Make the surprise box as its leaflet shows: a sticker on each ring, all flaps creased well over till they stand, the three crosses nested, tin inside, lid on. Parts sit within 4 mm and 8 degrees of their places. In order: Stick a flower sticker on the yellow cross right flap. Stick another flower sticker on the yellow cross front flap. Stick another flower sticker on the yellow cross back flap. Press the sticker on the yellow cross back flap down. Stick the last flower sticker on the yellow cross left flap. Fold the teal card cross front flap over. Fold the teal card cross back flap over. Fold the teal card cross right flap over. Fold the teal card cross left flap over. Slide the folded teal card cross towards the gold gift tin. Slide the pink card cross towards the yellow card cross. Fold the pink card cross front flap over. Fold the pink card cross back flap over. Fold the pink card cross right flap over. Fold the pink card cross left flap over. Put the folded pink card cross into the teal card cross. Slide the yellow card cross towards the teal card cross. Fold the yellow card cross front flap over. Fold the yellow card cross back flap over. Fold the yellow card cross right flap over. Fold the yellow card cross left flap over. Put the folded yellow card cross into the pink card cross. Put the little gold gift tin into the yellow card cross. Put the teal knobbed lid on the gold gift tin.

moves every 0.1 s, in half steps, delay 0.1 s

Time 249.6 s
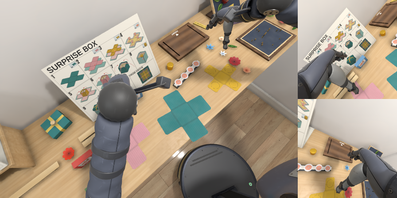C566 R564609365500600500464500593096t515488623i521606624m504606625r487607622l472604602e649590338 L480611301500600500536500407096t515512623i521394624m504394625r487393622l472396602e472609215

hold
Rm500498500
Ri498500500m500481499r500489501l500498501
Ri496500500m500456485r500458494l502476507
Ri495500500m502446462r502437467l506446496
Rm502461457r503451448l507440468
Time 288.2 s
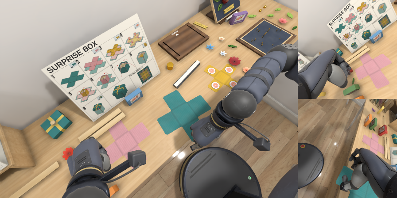C566 R548641270527596505417526451031t516515608i516579608m506543574r490540566l479539559e612607333 L465611255500600500561500421000t523453581i517449626m506457576r490460567l477462562e482609171

Rt538525502i501527508m498511531r499500517l500499506 Ll500499498
Rt550545490i506549499m497554550r496527548l497507529
Rt538560475i510551486m498597527r492579545l488541544
Rt507561467i509533483m500595492r494597513l479576522
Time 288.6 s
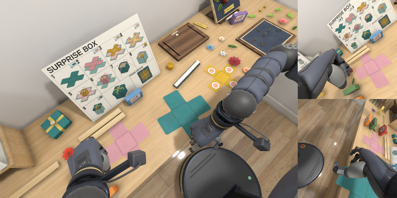C566 R548641270527596505417526451035t564548606i519620613m503576623r488552605l480542581e612607333 L465611255500600500561500421000t521455581i517452625m506457575r490460566l477461560e482609171

Rt488544474i505513490r496573482l485573494
Rt486523486i502504496m501511492r500522488l494531489
Rt492504500i497492509m500491507r500503498l499508494
Rt495486510i491462526m499454520r501475514l500493505
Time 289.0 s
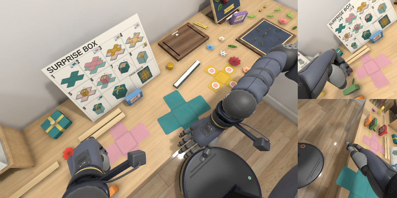C566 R548641270527596505417526451029t560602575i526642599m504649608r483638604l459615593e612607333 L465611255500600500561500421000t521455581i517452625m506457575r490460566l477461560e482609171

Rt488471513i491430528m500412500r504432511l506465512
Rt477460506i495426515m502411462r507410475l515430494
Rt469459495i500446500m503448454r506435450l516435465
Rt477470495i501472496r503475457l504465458
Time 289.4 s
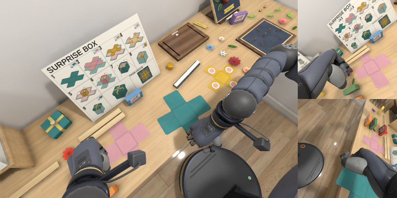C566 R548641270527596505417526451000t536561586i517559627m506545587r489543587l472545587e612607333 L465611255500600500561500421000t521455581i517452625m506457575r490460566l477461560e482609171

Rt488486496i500491498m501497492r501496483l505493474
Rt496496498i500496499m500499494r500499493l503500492
Rt498498499i500497499m500500495r500500496l502500497 L502502502500502500500
R500504500t498498499 L517512511506514500500
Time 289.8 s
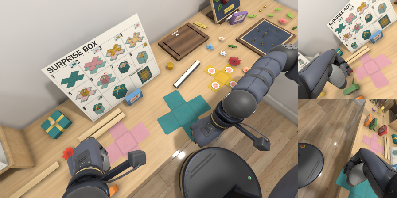C566 R548641270527596505417526451000t523546582i517550625m506543576r490540568l477538561e612607333 L465611255500600500561500421000t521455581i517452625m506457575r490460566l477461560e482609171

R500508500t499499499 L532524522510528497500
R500508500t499500499 L538530525512532497500
R500508502t499500499 L538530525512532497500
R500510502 L538530525512534497500
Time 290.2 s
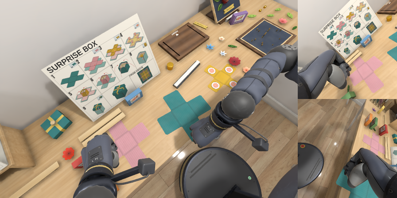C566 R548643270527596505417526451000t522544581i517548625m506544575r490540566l478539560e612608333 L471616260502600507544505410000t521455581i517452625m506457575r490460566l477461560e484613169

R500510500 L538530527512534497500
R500508500 L538530527512532499500
R502508500 L536532525512532499500
R502510500 L538532525512534497500
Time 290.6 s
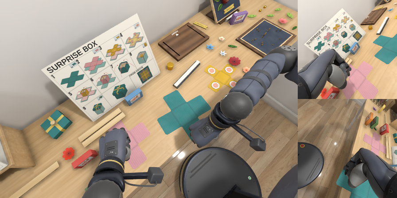C566 R548645270527596505417526451000t521544580i517548625m506544575r490540566l478539560e613609332 L481624267507599515517514402000t521455581i517452625m506457575r490460566l477461560e488621168

R500510500 L538530525512534497500
R498508500 L536530525512532497500
R500508500 L536530525512532497500
R500508500 L538530527512534497500
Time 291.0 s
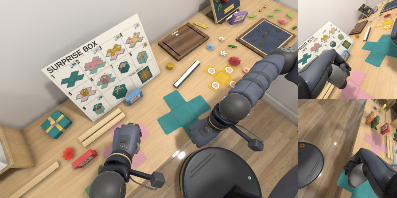C566 R547647270527596505417526451000t521544580i517548625m506544575r490540566l478539560e613610332 L488630273513597521495522403000t521455581i517452625m506457575r490460566l477461560e490626170

R500508502 L538532527512534497500
R500508502 L536532527512532497500
R500510500 L536530525512532497500
R500510500 L536530525512534497500
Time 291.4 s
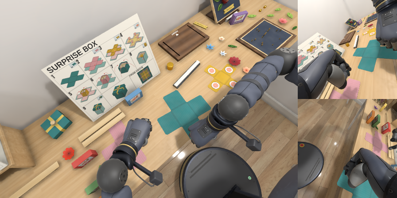C566 R547649271527596505417526451000t521544580i517548625m506544575r490540566l478539560e613611332 L497637279521594525471531409000t521455581i517452625m506457575r490460566l477461560e494632176

R500508500 L536530527512534497500
R500508502 L538530527510532497500
R500510502 L538530527510532497500
R500510500 L536530527512534497500
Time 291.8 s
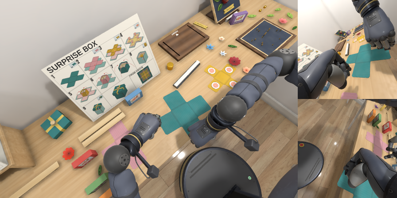C566 R547651271527596505417526451000t521544580i517548625m506544575r490540566l478539560e614612332 L505643285530592527450539422000t521455581i517452625m506457575r490460566l477461560e496637184

R500508500 L536532527512534499500
R500508500 L536532527512532499500
R500508500 L536534525512532497500
R500508500 L532536524512534497500
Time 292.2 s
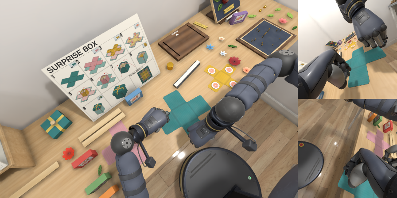C566 R547653271527596505417526451000t521544580i517548625m506544575r490540566l478539560e614613332 L514650291538589526433546442000t521455581i517452625m506457575r490460566l477461560e499641194

R500508500 L526538520510530497500
R500506500 L515524513506518500500
hold
hold
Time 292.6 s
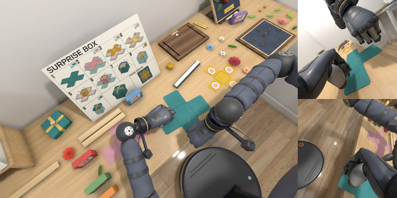C566 R547655271527596505417526451000t521544580i517548625m506544575r490540566l478539560e615614331 L519657295544587524424550458000t521455581i517452625m506457575r490460566l477461560e502643203

L500500498500500500500
hold
R502502500 L500502500
R502516500 L502514498
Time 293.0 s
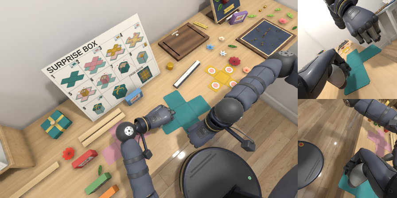C566 R547655271527596505417526451000t521544580i517548625m506544575r490540566l478539560e615614331 L518657295544587524424550458000t521455581i517452625m506457575r490460566l477461560e502643203

R504532500 L504528498
R502534500 L504530500
R500526502500500502500 L502526500
R500514500
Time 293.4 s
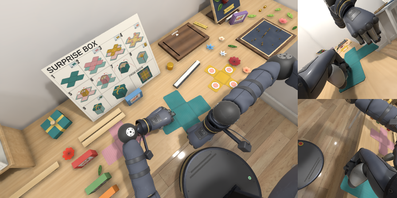C566 R548661271527596505417526450000t521544580i517548625m506544575r490540566l478539560e616617331 L519662294544586525425550458000t521455581i517452625m506457575r490460566l477461560e504644203

L500512500
L500512500
R500500502 Li500502499
hold
hold
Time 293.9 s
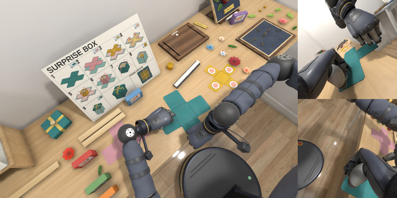C566 R548662271526596505417525450000t521544580i517548625m506544575r490540566l478539560e617618330 L519662294544586525425551458000t521455581i517450625m506457575r490460566l477461560e504644203

Li501504499
hold
R498500502
R498500504 Li501504498
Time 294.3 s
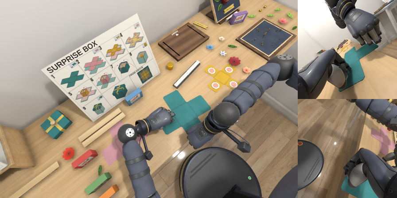C566 R548662271526596505417525450000t521544580i517548625m506544575r490540566l478539560e617618330 L519662294544586525425551458000t521455581i517450625m506457575r490460566l477461560e504644203

Li500505498
hold
hold
hold
R496498500 L500504500i501506498
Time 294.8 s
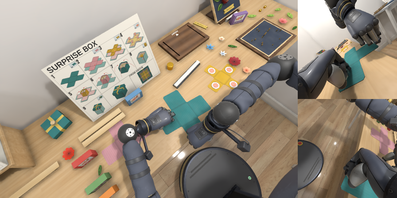C566 R548662271526596505417525450000t521544580i517548625m506544575r490540566l478539560e617617331 L519662294544586525425551458000t521455581i517450625m506457575r490460566l477461560e504644203

L500498500
R496508502 L500506500i501504499
R496518504 L500518500i501505498
R495514510 L500520500i500503499
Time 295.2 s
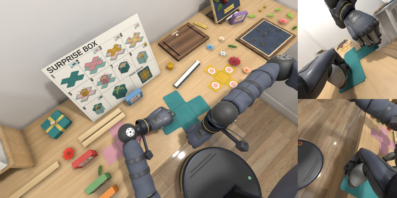C566 R547663271526596505417525450000t521544580i517548625m506544575r490540566l478539560e617618330 L519662294544586525425550458000t521455581i518453624m506457575r490460566l477461560e504644203

R493502515
R493484515
R493468513
R491458515 L502518500
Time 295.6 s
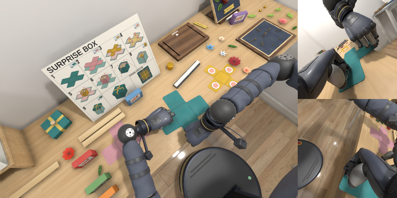C566 R546661273526596505417525450000t521544580i517547624m506544575r490540566l478539560e617617331 L519662294544586525425551458000t521455581i517453624m506457575r490460566l477461560e504644203

R489454521498500504500
R486456531491502515500i500501500 Li500503499
R485460539486504525500
R483466547482504531500i500502501
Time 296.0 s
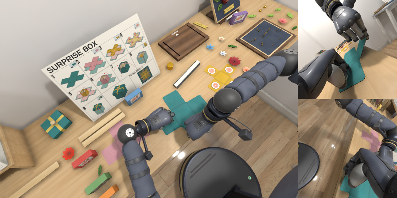C566 R544652277519598501415517450000t521544580i518546624m506544575r490540566l478539560e618614333 L519662294544586525425551458000t521455581i517452624m506457575r490460566l477461560e504644203

R480474554480504534500i499503501
R476484558480502532500
R474492560480502532500i500499500
R476502556482504533500i500502501
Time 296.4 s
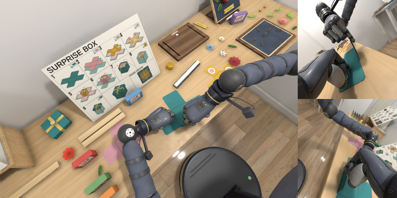C566 R538646288494599487413489451000t521544580i517547624m506544575r490540566l478539560e632617335 L519662294544586525425551458000t521455581i517452624m506457575r490460566l477461560e504644203

R480510550484504531500i500502500
R481518545486502525500
R481526541489502517500
R481532536495502508500e501514492
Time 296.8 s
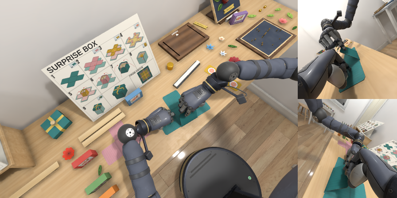C566 R532649299473593475417464457000t521544580i518546624m506544575r490540566l478539560e642625332 L519662294544586525425551458000t521455581i517453624m506457575r490460566l477461560e504644203

R482534529i499503501
R486534523
R489532519 Li500502499
R495518510i499503501
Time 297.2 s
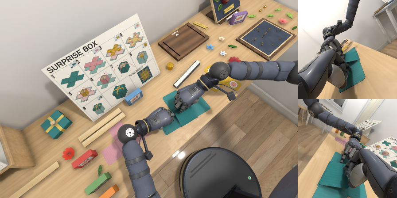C566 R530656304471592474418463457000t521544580i517548625m506544575r490540566l478539560e641626331 L519662294544586525425551458000t521455581i517452624m506457575r490460566l477461560e504644203

R498506504
Li500502499
Ri500499500
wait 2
Ri500498499
hold
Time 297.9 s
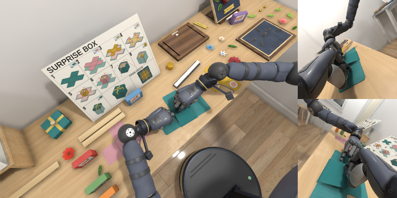C566 R529657305471592475418463457000t521544580i517550625m506544575r490540566l478539560e640627330 L519662294544586525425551458000t521456581i517453624m506457575r490460566l477461560e504644203

Ri500498499
Ri500496499
Ri500497499
hold
Ri500499500 Li500501500
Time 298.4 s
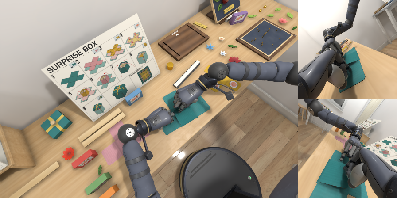C566 R529657305471592475418463457000t521544580i518546624m506544575r490540566l478539560e640627330 L519662294544586525425551458000t521456581i517453624m506457575r490460566l477461560e504644203

hold
Li500500499
Ri500502501
Li500499500
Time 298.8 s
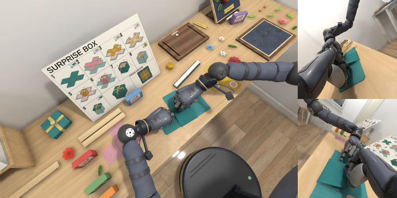C566 R529657305471592475418463457000t521544580i518546624m506544575r490540566l478539560e640627330 L519662294544586525425551458000t521456581i517453624m506457575r490460566l477461560e504644203

Ri499502501
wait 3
Li500498500
hold
hold
Li499498500
Li499497500
hold
Ri499500500 Li499497501
Ri500499500 Li499496501
Ri500501500
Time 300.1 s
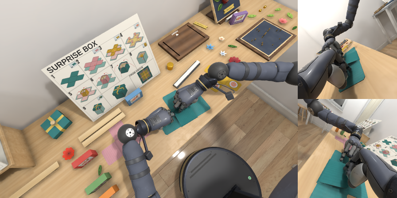C566 R529657305471592475418463457000t521544580i517547624m506544575r490540566l478539560e640627330 L519662294544586525425551458000t521456581i517452625m506457575r490460566l477461560e504644203

hold
Ri499500500 Li499496501
Ri500501500
Ri500499500
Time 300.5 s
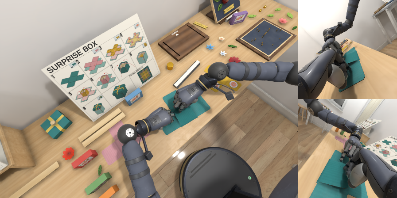C566 R529657305471592475418463457000t521544580i517548625m506544575r490540566l478539560e640627330 L519662294544586525425551458000t521456581i517451625m506457575r490460566l477461560e504644203

R496502504500500498500i500501500
R485498519507498487500 Li499495501
R474494534514498477500
R469494542516498471500
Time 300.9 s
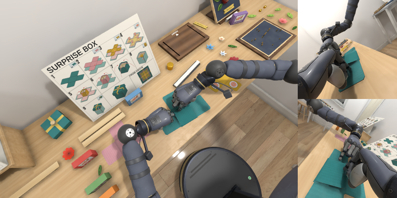C566 R528656307477595478416469455000t521544580i518546624m506544575r490540566l478539560e637625331 L519662294544586525425550458000t521456581i517451625m506457575r490460566l477461560e504644203

R469494544516498471500
R469490544518498473500i499502501
R467494547520498472500
R465496549522498472500
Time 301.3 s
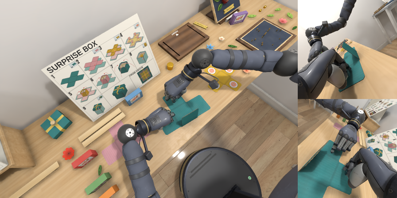C566 R522655317499600491413495451000t521544580i517547624m506544575r490540566l478539560e622615334 L519662294544586525425551458000t521456581i517451625m506457575r490460566l477461560e504644203

R466498551522498474500
R466500553522498474500 Li499495501
R467504549520498476500 Li499495501
R478518532515498487500
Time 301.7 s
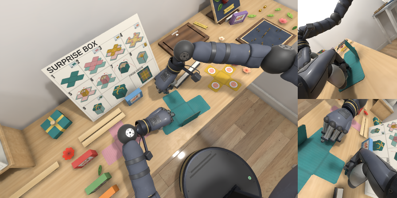C566 R515655329519598507415520451000t521544580i517548625m506544575r490540566l478539560e605605330 L519662294544586525425550458000t521456581i517451625m506457575r490460566l477461560e504644203

R491532513506500496500 Li499494501
R500534504
R502526502
R502516498e506500504
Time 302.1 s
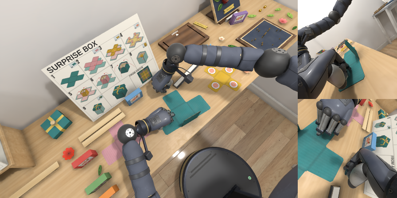C566 R513660332523597511416526452000t521544580i517548625m506544575r490540566l478539560e598604326 L519662294544586525425551458000t521456581i517451625m506457575r490460566l477461560e504644203

R504506494e509496507 Li499494501
R505504492i500501500e510504505 Li499494501
R507504489 Li499494501
R507504487i500502501 Li499494501
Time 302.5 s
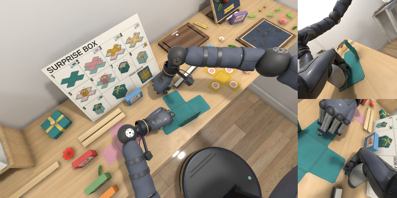C566 R514661330523597511416526452000t521544580i518546624m506544575r490540566l478539560e599604327 L519662294544586525425551458000t521456581i517450625m506457575r490460566l477461560e504644203

R509504487i499503501 Li499494501
R507504487 Li499494501
R505502486i500502501 Li499494501
R501496488 Li499494501
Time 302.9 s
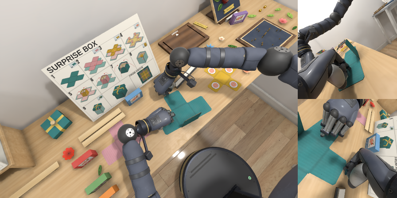C566 R516661328523597512416526453000t521544580i517546624m506544575r490540566l478539560e601605328 L519662294544586525425551458000t521456581i517450625m506457575r490460566l477461560e504644203

R501492490
R501488492i500502501
R501484492
R501476488
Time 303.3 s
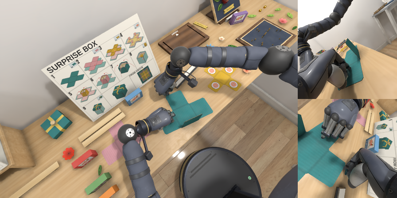C566 R516659328523597512416526453000t521544580i517548625m506544575r490540566l478539559e602604329 L519662294544586525425551458000t521455581i517449625m506457575r490460566l477461560e504644203

R503468484 Li499496500
R506466477
R508470477
R500484494
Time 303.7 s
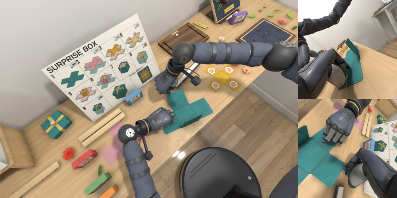C566 R517652325523597512416526453000t521544580i517546624m506544575r490540566l478539560e603602330 L519662294544586525425551458000t521455581i517449625m506457575r490460566l477461560e504644203

R489502515i499504501
R480528530
R480548532i500501500
R489546521 Li499497500
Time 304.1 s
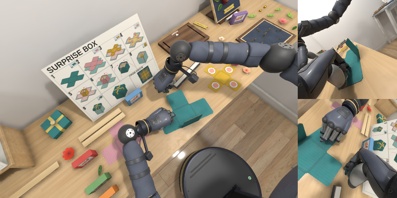C566 R515654328523597511416526452000t521544580i517547624m506544575r490540566l478539559e601601329 L519662294544586525425551458000t521455581i517449625m506457575r490460566l477461560e504644203

R496534506 Li499497500
R500518502i500502501
hold
R498502502
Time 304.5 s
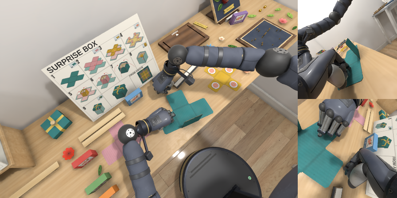C566 R514660330523597511416526452000t521544580i518547624m506544575r490540566l478539559e599604327 L519662294544586525425551458000t521455581i517449625m506457575r490460566l477461560e504644203

Li499497500
hold
Li499498500
hold
R498504502
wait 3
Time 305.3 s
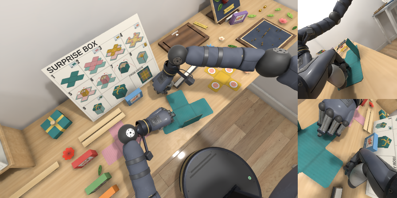C566 R514660330523597511416526452000t521544580i518548625m506544575r490540566l478539559e599604327 L519662294544586525425551458000t521455581i517449625m506457575r490460566l477461560e504644203

R516504499500510500500e525496518
R530504496500520500500e546502529
R524494496500516500500
R510482493498506500500
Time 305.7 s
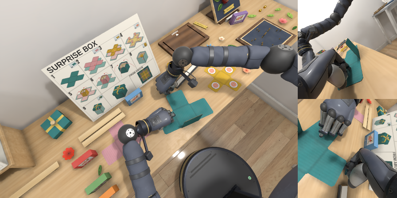C566 R518660329524597510412526460000t521544580i518548625m506544575r490540566l478539559e604604330 L519662294544586525425551458000t521455581i517449625m506457575r490460566l477461560e504644203

R503472490494500500500 Li499498500
R507466485490498503500i500499500
R513464479485500511500
R518466471480502522500i499500500
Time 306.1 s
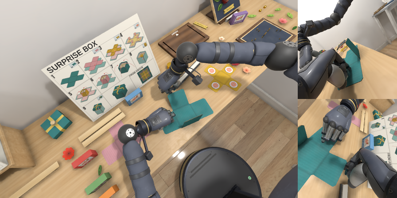C566 R520653326521598504411521460000t521544580i518548625m506544575r490540566l478539559e608603332 L519662294544586525425551458000t521455581i517449625m506457575r490460566l477461560e504644203

R523472464478502528500i499500500
R525478458478502530500
R521488464478504522500
R518496473479504514500
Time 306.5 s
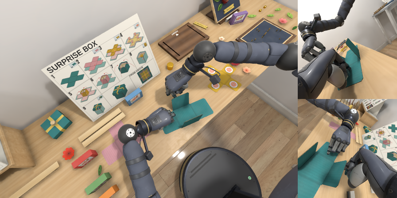C566 R524647317501599489408497460000t521544580i517548625m506544575r490540566l478539559e621609336 L519662294544586525425551458000t521455581i517450625m506457575r490460566l477461560e504644203

R514500475479502512500 Li499498500
R512500477479502512500
R513504479479504512500e532522496
R511506481481504511500
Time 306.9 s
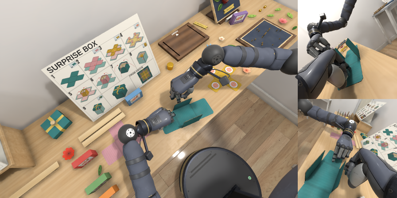C566 R528646310491595471408480465000t521544580i517548625m506544575r490540566l478539559e632616335 L519662294544586525425551458000t521455581i517450625m506457575r490460566l477461560e504644203

R511508483481504509500 Li499498500
R511510481481506509500
R512518475477506508500
R516528471472506506500
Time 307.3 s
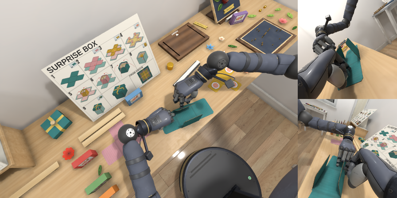C566 R530648305483590460409470471000t521544580i517548625m506544575r490540566l478539559e636621334 L519662294544586525425551458000t521455581i517450625m506457575r490460566l477461560e504644203

R514534471480504501500
R512534473490500499500
R508534477 Li499497500
R507532483
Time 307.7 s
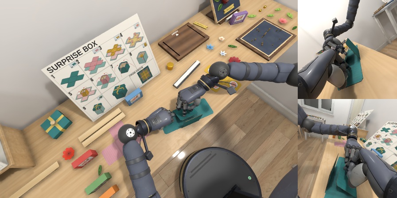C566 R533654299481584449409466477000t521544580i517548625m506544575r490540566l478539559e642628330 L519662294544586525425551458000t521455581i517450625m506457575r490460566l477461560e504644203

R503520492
R500508500
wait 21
Li500498500
hold
hold
hold
Li499498500
Li499498500
hold
hold
hold
hold
hold
hold
hold
hold
hold
hold
hold
hold
hold
hold
hold
hold
hold
R502502502
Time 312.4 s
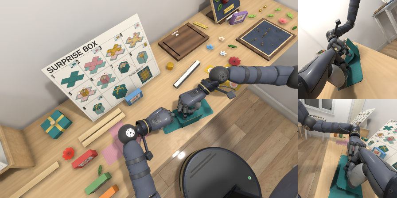C566 R534657297481584449409466477000t521544580i517548625m506544575r490540566l478539559e643630328 L519662294544586525425551458000t521455581i517449625m506457575r490460566l477461560e504644203

R527496512506502496500
R554490520510504493500
R564486525512504493500
R562484526514504493500
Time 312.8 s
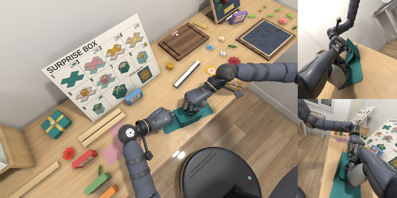C566 R542656300483587454407470477000t521544580i517548625m506544575r490540566l478539559e649628330 L519662294544586525425551458000t521455581i517449625m506457575r490460566l477461560e504644203

R546476521517506491500
R525470514521508490500e522456522
R498466502525508490500
R477468488529510490500
